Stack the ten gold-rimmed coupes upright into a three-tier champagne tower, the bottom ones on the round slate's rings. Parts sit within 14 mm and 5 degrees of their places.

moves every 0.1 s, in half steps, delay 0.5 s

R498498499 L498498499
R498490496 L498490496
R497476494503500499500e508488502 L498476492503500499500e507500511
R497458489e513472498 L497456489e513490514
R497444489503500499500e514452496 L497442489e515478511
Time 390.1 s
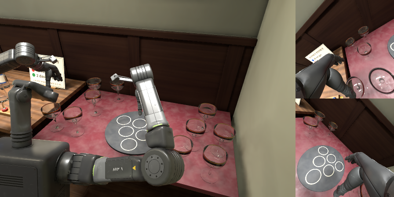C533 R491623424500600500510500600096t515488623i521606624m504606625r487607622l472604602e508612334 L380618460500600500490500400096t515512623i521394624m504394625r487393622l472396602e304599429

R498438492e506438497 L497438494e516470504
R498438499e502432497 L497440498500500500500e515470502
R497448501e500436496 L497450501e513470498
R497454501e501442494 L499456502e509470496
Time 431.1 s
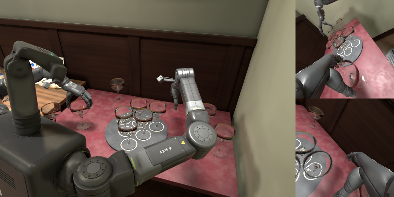C533 R535640458499600500503500600096t515481620i521613620m503613622r487613618l472610598e538612359 L411643452500600500400500498092t516509624i520402625m504402625r487407621l472407608e313618435

R582504498501528498500 L604510543503460499500
R564504497501526498500 L599512540501460498500e602494523
R541502496501522498500 L582510530501464498500
R523502497501516498500 L559508522503468499500
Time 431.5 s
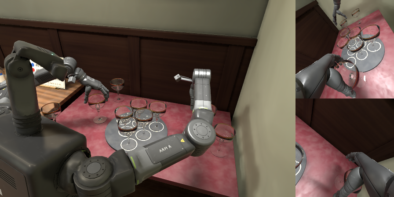C533 R559641459499600500524501597096t515481620i521613620m503613622r487613618l472610598e537611361 L432641462500600499404500471093t516510624i521402624m504401625r487407621l472407608e333619448

R509498496 L537506512503474499500
L522502506501480498500
L511500501500488500500
hold
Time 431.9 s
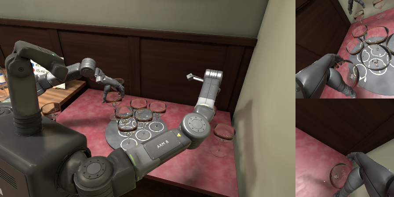C533 R575643459499600500542500591096t515481620i521613620m503613622r487613618l472610598e534609366 L453644470500600499415500447093t516510624i521402624m504401625r487407621l472407608e354619455

L498498499
hold
Lt498486503i501508502
hold
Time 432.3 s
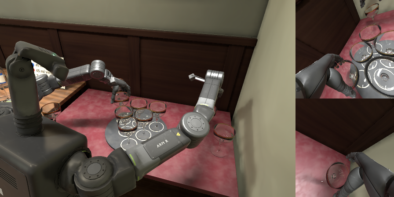C533 R578643459500600500547500588096t515481620i521613620m503613622r487613618l472610598e533609367 L460645473501600500425500434093t516510624i521402624m504401625r487407621l472407608e364618456

hold
R494498499 L496498500
hold
hold
Lt501486503i499508501
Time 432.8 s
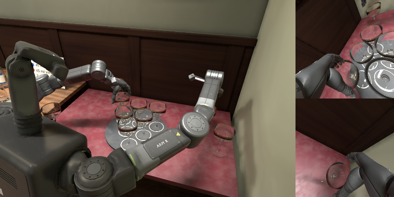C533 R577643459500600500547500588096t515481620i521613620m503613622r487613618l472610598e533609367 L461645473500600500426500433094t515510624i521402624m504401625r487407621l472407608e365618456

hold
R497496498
R498502499 L499500497
R500512500 L500508496
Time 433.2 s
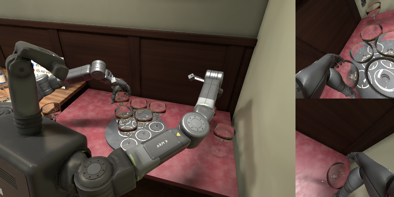C533 R577643459500600500547500588096t515481620i521613620m503613622r487613618l472610598e534609367 L460645473500600500426500433094t514510624i522401625m504401625r487407621l472407608e365618456

R501526498 L502514492
R500534500 L503518490
R500536500t500506503i500494503m501494503r500496503l500495504e498512503 L502516492
R498532499t500511505i500489505m501489503r500490504l500491506 L501512494
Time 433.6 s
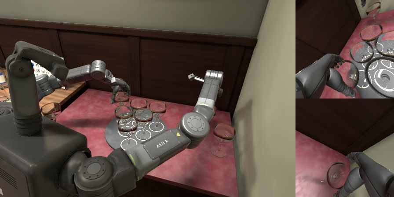C533 R577643459500600500547500588096t515481620i521613620m503613622r487613618l472610598e533609367 L460645473500600500426500433093t515509624i521402625m504401625r487407621l472407608e365618456

R498524496t500512504i500488504m500488502r500489503l500491506 L499506497
R498516496t500511502i500490502m500490501r500489501l500491505 L498504496
R499508497t500497499i500492501m500494501l500493504 L498502499t500494502i500504501m500502500r500501500
Rt500493498i500499500m500494500r500494500l500496502 L498502499t499500500i500500501m500501500r500501500
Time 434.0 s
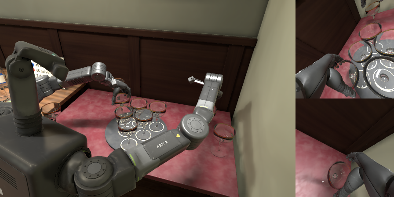C533 R578648459500600500547500588096t515481620i521613620m503613622r487613618l472610598e533612367 L461648472500600500426500433093t515509624i521402625m504401625r487407621l472407608e365619456

R497504498t500499500i499498501m500499500r500494500l501497501 Lt500500499i500499500m500499500r500499500l500499500
R497500498t500506501i499495501m500499500 Lt500500499i500499500m500498500r500498500l500498499
Rt500511502i500493501m500499500 Lt500501499i500499500m500497500r500497500l500497499
Rt500509502i500493501 Lt500503499i500498500m500497500r500497500l500496498
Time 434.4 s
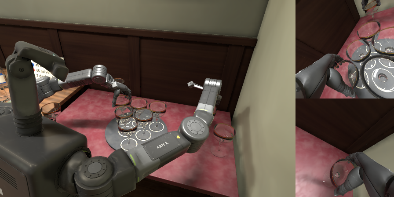C533 R578653459500600501547500588092t515492624i521600625m504599625r487601621l472600605e534613367 L461651472500600500426500433093t515509624i521402625m504401625r487407621l472407608e365621456

Rt500513504i500488501m500491500r500496500l500497501 L497494498t500509496i500490497m500489497r500489500l499490495
Rr500493500l500494502 L497488498t500509495i500487494m500489496r500484497l499484491
Rt500514503 L498474499t500506497i500489495m500492497r500485496l499485491
Ri500492500m500494500r500499500 L498462499t500501500i500497499
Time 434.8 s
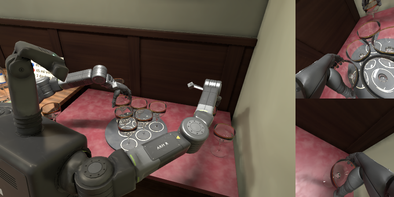C533 R578654459500600500547500588093t515489623i521598625m504597625r487593621l473594607e534614367 L461651472500600500426500433096t515511623i521399624m504400625r487406621l472407608e365621456

R498496499 L497456510500498500500t501498501i500502501
R497490498 L491460525500496500500t500498501l500497498
R489478496 L485468547500490500500
R475462491i499491501m500493500r501498501 L479472566500484500500
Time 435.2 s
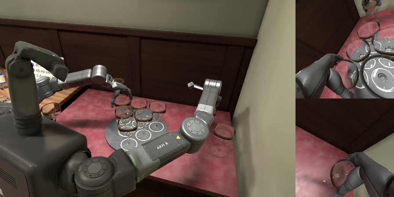C533 R578654459500600500547500588092t515487623i521595625m504595625r487590621l473591608e534614367 L461650471500600500426500433096t515519619i521389621m504390623r487394621l472398604e365621456

R458444485 L476478583500480500500e500482500
R438428479498498499500 L473484595501478498500e503484499
R424418475500496500500r500499500 L472492602501478498500e509488500
R417412471500494500500 L470498609502476501500
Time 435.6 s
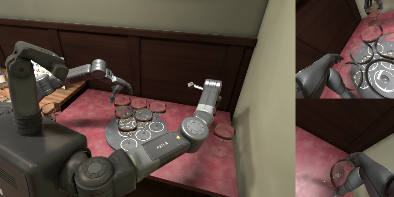C533 R578654459500600500547500588090t515490623i522595625m504595625r487591621l473588609e534614367 L461643474500600500427500432096t516519619i521387620m504387622r487386618l472391599e366617456

R414414469500494500500 L471500612502476501500
R412414468499494502500 L473500611503476499500
R410416467499494502500 L474504603501476498500
R408418468e500464488 L476508595501476498500
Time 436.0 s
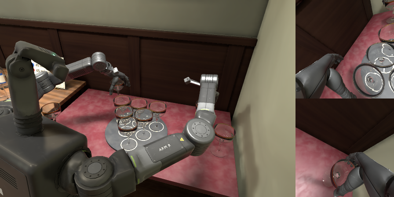C533 R571645457500600500547500588090t515490623i521595625m504595625r487591622l473588609e537611361 L457639489500600499435500424096t515519619i521387620m504387622r487386618l472389597e366614456

R405422469500496500500e497462494 L480508580502478501500
R400426469499494502500 L486510566502478501500
R392438471499494502500 L488508549503482499500
R387454477499494502500 L492508530503486499500
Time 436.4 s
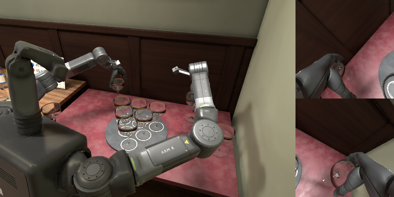C533 R555629451501600500543499590090t515490623i521595625m504595625r487591622l473588609e540605354 L451639511500600499448500414096t515519619i521387620m504387622r487386618l472389597e370612456

R381472483500494500500 L494504515503492499500
R377482485500494500500e482476527
R377492485498494499500
R377498485
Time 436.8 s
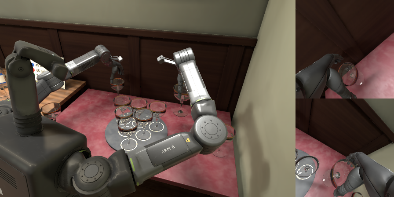C533 R537614445500600501540499591090t515490623i521595625m504595625r487591622l473588609e540599352 L447641528500600499462499407096t515519619i521387620m504387622r487386618l472389597e379610455

R379504486499496502500t498514503
R383504487499494502500
R398502486
R420502487500496500500 L499498497
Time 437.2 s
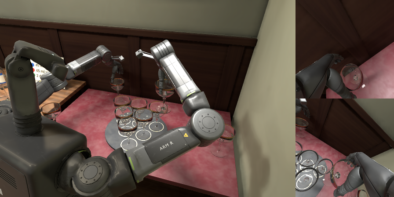C533 R514608441500600501537499593090t515490623i521595625m504595625r487591622l473588609e538594355 L446643532500600500469500405096t515519619i521387620m504387622r487386618l472389597e383610455

R443500491500496500500
R463500493
R480498495
Rt500514503
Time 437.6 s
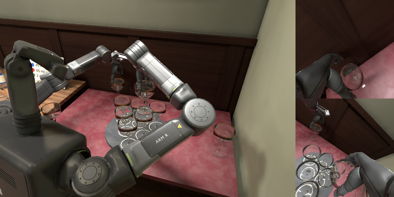C533 R490609439500600500534500594090t514489623i521595625m504595625r487591622l473588609e533591363 L446643532500600500469500405096t515519619i521387620m504387622r487386618l472389597e383610455

hold
hold
hold
hold
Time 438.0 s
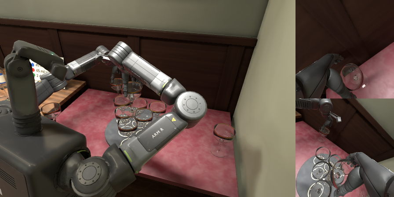C533 R478610437501600500532500595090t514489623i521595625m504595625r487591622l473588609e529589369 L446643532501600500469500405096t515519619i521387620m504387622r487386618l472389597e383610455

R502498497 L499496497
R504498498 L500496496
hold
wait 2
R499504497502498501500e503498495 L498508499
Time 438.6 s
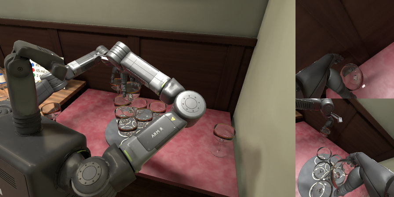C533 R477610437500600500532500595090t514489623i521595625m504595625r487591622l473588609e528589369 L446643532500600500469500405096t515519619i521387620m504387622r487386618l472389597e383610455

R498510496e504506498 L500520500499498502500
R499516497t501513503i500490501r500499500e505512499 L500532500
R499516497e501510503 L501534498t500497502i500504502m500502502r500503502l500508505
R499514497 L499536497t500492504i500509505m500508504r500509504l500512507
R499510497 L498530496t500488504i500512504m500512503r500513503l500512507
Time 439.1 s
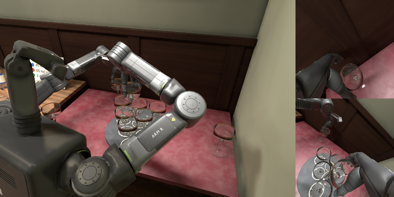C533 R477610437500600500532500595090t514489623i521595625m504595625r487591622l473588609e528589369 L447643532501600500469500405096t515519619i521387620m504387622r487386618l472389597e383610455

R499504497 L499518497t500489503i500512503m500513502r500512502l500505503
R499504497t499510503i499493501m500495500 L499514497t500491501i500508501m500511500l500502501
R499502497t500503501i500498500m500498500 Lt500507498i500501501m500505500r500506500l500502501
Rt500501500i500501500m500501500r500501500l500501500 Lt500504499i500502501m500499500r500505500l500504502
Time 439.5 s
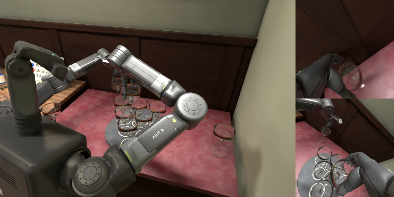C533 R477613437500600500531500595090t515489623i521594625m504595625r487591622l473588609e529591368 L447648533500600500469500405096t515518620i521388621m504387622r487387618l472391599e383612455

Rt500501500i500501500m500501500r500502500l500502500 Lt500498500i500505501m500499500
R499500497t500499499i500502500m500502500r500503500 Lt500491502i500508501m500501500
Rt500498498i500502500m500502500r500503500l500502499 Lt500491502i500507501
R499498497t500494496i500506500m500507500r500507500l500506498 L498498496t500489503i500513500m500509500r500503500l500502501
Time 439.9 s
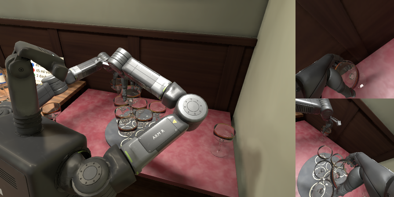C533 R477615437500600500531500595091t515488623i521595625m504595625r487591622l473588609e530592368 L447653533500600500469500405092t515508623i521401625m504401625r487401622l472402605e382615455

R499490497t500490494i500517495m500516496r500514498l500511495 Lt500487504r500508500l500506502
R498482499t496492495i499518493r500517496l499517491
R498468499t499496498i499509496l500513493 Li499508501m500505500r500501500
R502460497t501500501i500500499r501506498l500509495
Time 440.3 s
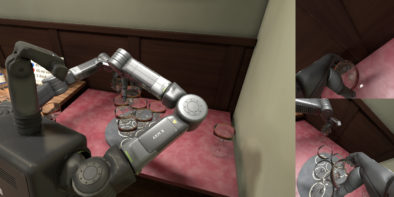C533 R477615437500600500531500595094t516487622i522597625m504597625r487593622l472590609e530592368 L447654533500600500469500405093t515510623i521402626m504402625r487406622l472406607e383616455

R517460494t498503502i500497501 L499496497
R537470491t498504502i500498501l499504497 L500488496
R561484486t502503501l499504497 L502470488503502499500
R580496481t503501500 L507448476503504499500
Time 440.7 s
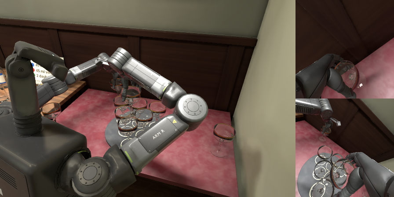C533 R477614437500600500531500595096t515478617i521613620m504611622r487607620l473599605e530591368 L447654533500600499469499405094t515514622i522406625m504405625r487409622l472411609e383616455

R597512475t502500500e545528433 L511424460503508499500e483468502
R607526473l499503498e546534427 L516410447501510498500e486460501
R613536472l499503498 L519400437500510500500e489458499
R612542474 L522402432500512500500e498460499
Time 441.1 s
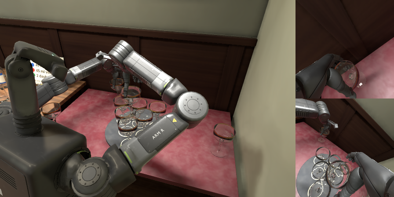C533 R480607436500600500531500595096t512480619i521613620m504613621r488613618l473607600e530589366 L446654532499600499469499405094t515513623i521405625m504404625r487408622l472412609e383615455

R612542476l500500499 L525402427500512500500e499458497
R611540478 L527402424498512499500
R609542479 L528412419497512501500
R609540479l500500501 L531418414500512500500
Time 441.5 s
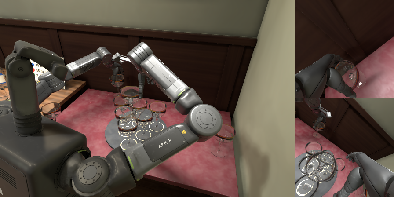C533 R498609432500600500531500595096t515481619i521613620m504613621r488613618l472609599e538594354 L449641526500600500465500406094t515513623i521405625m504404625r487408621l472412609e379610455

R610540477l500499501 L534432404500512500500
R610538477l500500501e506518453 L536446396500512500500
R609538479 L536466392497512501500
R609540479 L536480387498512499500
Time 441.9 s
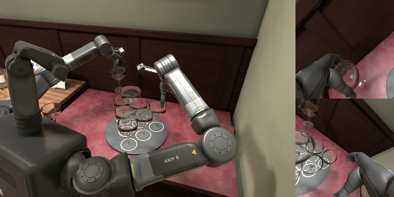C533 R521618428500600500531500595096t515481619i521613620m504613621r488613618l472610598e545602340 L454623512500600500458501409094t515513623i521405625m504404625r487408621l472412609e377602455

R607542478 L535498391500512500500e516494496
R607540478 L531504400500512500500t499484504m501505500r501501500
R604538479 L526506418499512502500
R600538478 L518508436497510501500
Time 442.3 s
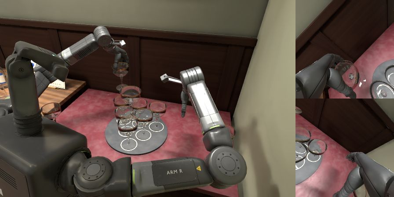C533 R543626424499600500530500595096t515481619i521613620m504613621r488613618l472609599e547608329 L461609494500600501451501413094t515513623i521405625m504404625r487408621l472412609e380596454

R582530482 L511506460498508499500
R561522486 L505504475498506499500
R537512491
R522508494 L499498495500502500500
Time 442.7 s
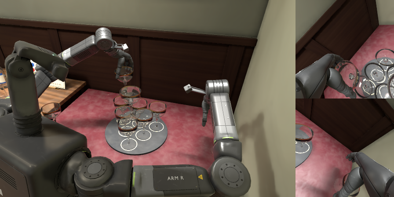C533 R565635420499600500530500595096t515481619i521613620m504613621r488613618l472610598e547611323 L468608473500600501444501417094t515513623i521405625m504404625r487408621l472412609e383594453

R508502498
hold
hold
L496496500
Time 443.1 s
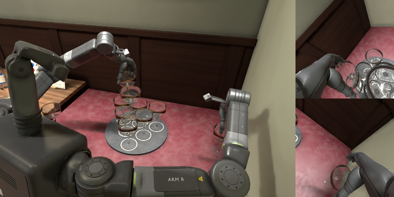C533 R582642417499600500531500595096t515481619i521613620m504613621r488613618l472610598e547614324 L472609464500600500439500421094t515513623i521405625m504404625r488407621l472412609e385595452

hold
hold
hold
R496494500 L496496500
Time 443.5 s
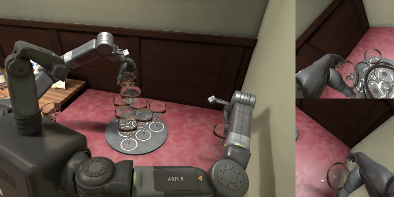C533 R586643416500600500531500595096t515481619i521613620m504613621r488613618l472610598e547614324 L472610463500600500438500421094t515513623i521405625m504404625r487407621l472412609e385596452

hold
Lt500485504i499510501
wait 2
R498508499 L498504496
R501520498 L498512492
R501532498 L499518490
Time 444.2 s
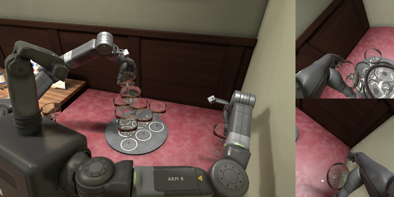C533 R585643416500600500531500595096t515481619i521613620m504613621r488613618l472610598e547614324 L472609463500600500438500421094t515513623i521405625m504404625r487407621l472412609e385596452

R501536498t500501501i500497502m500497502r500497502l500498501e500506496 L500518488
R498534499t500507504i500492504m500492504r500492504l500493505 L498514492
R497528498t500510505i500487504m500488503r500488503l500490506 L497510494
R497520498t500511504i500488503m500488502r500488502l501491506 L497504498
R498512499t500509502i500492501m500489500r500489500l501493504 L497504498t500489503i499507501m500504500r500501500
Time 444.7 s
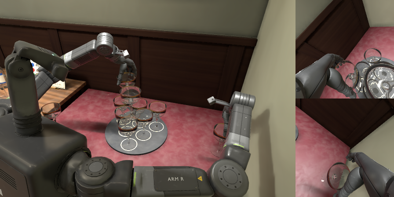C533 R586645416500600500531500595096t515481619i521613620m504613621r488613618l472610598e547615324 L472611463500600500438500421094t515513623i521405625m504404625r488407621l472412609e385596453

R498504499t499500500i500498501m500494501r500495500 L498502499t500496501i500503500m500501500
Rt500495498i500498500m501500500r500495500l500496502 L498502499t500501500i500499500m500499500r500499500l500499500
Rt500501500i500495501l500496502 Lt500502499i500499500m500499500r500498500l500498500
Rt501508502i500494501m500498500 Lt500502499i500498500m500498500r500497500l500498499
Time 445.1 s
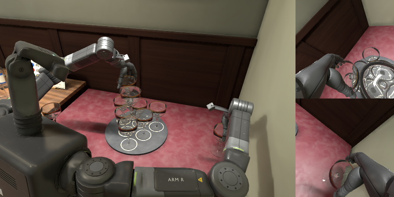C533 R586652416500600500531500595096t515487622i521604624m504605625r488605621l472604602e547616323 L472614461500600500438500421094t515513623i521405625m504404625r488407621l472412609e385598453

Rt500510502i500493501m500497500 Lt500502499i500498500m500497500r500497500l500498499
Rt500509502 Lt500505497i500494500m500493500r500493500l500493497
Rt500513504i500488501m500492500r500495500l500496501 L496492500t500508495i500484495m500486497r500485497l500487495
Rr500494500l500495501 L496482500i499483493r500484496l500482491
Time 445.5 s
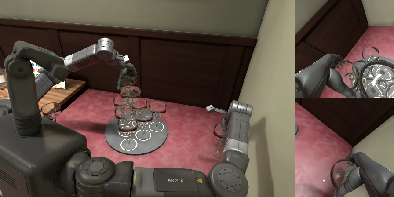C533 R586654416500600501531499595094t515489623i521599625m504597625r488595622l472596606e547617323 L472615461500600500438500421095t516513623i521404625m504403625r487407621l472411609e385599453

Rr500499500l500497501 L497468498t499502499i499490495m500493497l499485492
Ri499491500m500495500 L496458500t500498501i500499499
R498494499 L479454500500502500500t500497502i500503502l500496497
R496488500 L457456499500504500500t501497501l500496497
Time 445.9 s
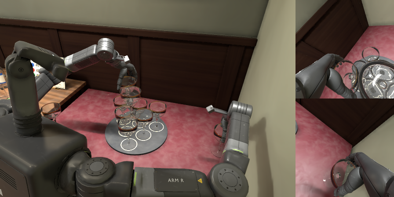C533 R586654416500600500531500595090t515491623i521596625m504596625r488593622l472593608e547617323 L472615461500600500438500421096t516517621i522399625m504399625r487402622l473411609e385599453

R485474505 L432462498501508498500t500499501i500502501e445488508
R473460510501498498500 L412470496501510498500l499497498e425496510
R459446516501494498500 L396484496500512500500l499497498
R447438520500492500500 L387496496499514502500l499496497
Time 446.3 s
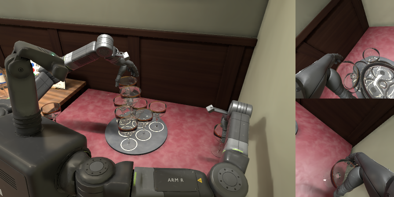C533 R586654416500600500531500595092t515487623i521594625m504595625r488591622l472589609e547617323 L472610461500600500438500421096t515522618i521384619m504387622r487387618l472394601e386596453

R438430524500492500500 L383510496499516502500l499497498
R430428527500492500500 L381522495500516500500
R421426529500490500500 L382532493500514500500
R416424530500490500500 L385538492497514501500
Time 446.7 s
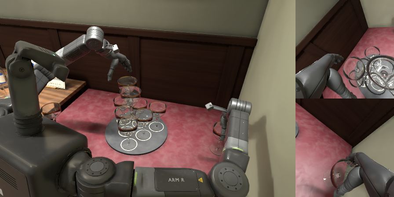C533 R584651417500600500530500595092t515488623i521595625m504595625r488592622l473589609e547616323 L461603461500600500435501424096t516519619i521388621m504387621r487387618l473392600e376594454

R410426534500490500500e495470536 L388544491497514501500
R405430533500490500500 L389550492500516500500
R401434536500490500500 L391556493500514500500e371536436
R400436538500490500500 L391558493499514502500e371524420
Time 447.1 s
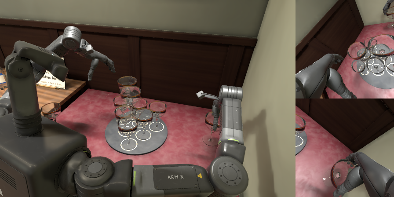C533 R573638421500600500525500597092t515488623i521595625m504595625r488592622l473589609e547612326 L439605460500600501427501431096t515519620i521388621m504387621r487387618l472389598e355600454

R397442540500490500500 L393560494499514502500
R397448540500490500500 L395558495500516500500
R393456543500490500500 L395562495500514500500
R394466545500490500500e474472566 L397560494500514500500
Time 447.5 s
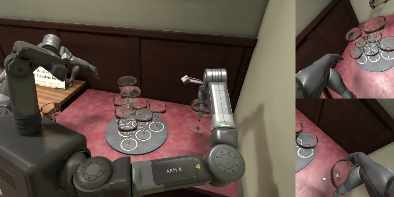C533 R556625428500600500519500598092t515488623i521595625m504595625r488592622l473589609e547607332 L417614458500600500421501439096t515519620i521388621m504387621r487387618l472389598e332609448

R394476548500490500500e471474564 L404558494500514500500
R400486551500490500500e467478566 L413550494500514500500
R408492549502490501500e466484564 L430540494500512500500
R418500543501490503500e468490556 L446532494500512500500
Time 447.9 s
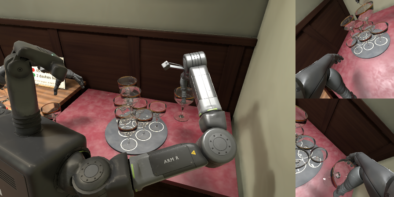C533 R536614436500600500512500599092t515488623i521595625m504595625r488592622l473589609e544602343 L396626457500600500415500447096t515519620i521388621m504387621r487387618l472389598e306613429

R434500536502492501500 L465520496500510500500
R447502528500492500500 L479510497500508500500
R465502517500494500500 L490504497
R479500509502496501500
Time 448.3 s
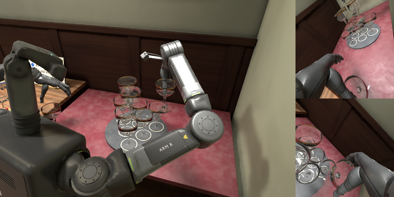C533 R515608445501600500505500600092t515488623i521595625m504595625r488592622l473589609e538597356 L376637456500600500410500456096t515519620i521388621m504387621r487387618l472389598e291606405

R492498502502498501500
hold
Rt499515504
R499496497
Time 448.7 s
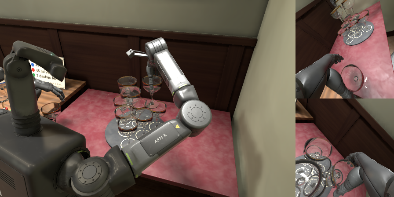C533 R500609454500600500499500600092t515488623i521595625m504595625r488592622l473589609e532595366 L368643456501600500408501462096t515519620i521388621m504387621r487387618l472389598e289603396

hold
hold
hold
R505498496 L505498496
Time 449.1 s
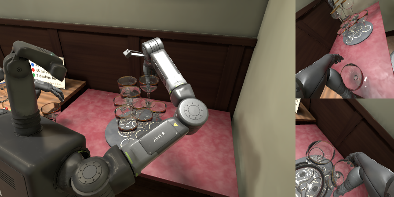C533 R497610455500600500497500600092t515488623i521595625m504595625r488592622l473589609e531595368 L368643456501600500407501462096t515519620i521388621m504387621r487387618l472389598e289603396

hold
hold
hold
R497504494 L499508497
R494510494 L499520497501500503500
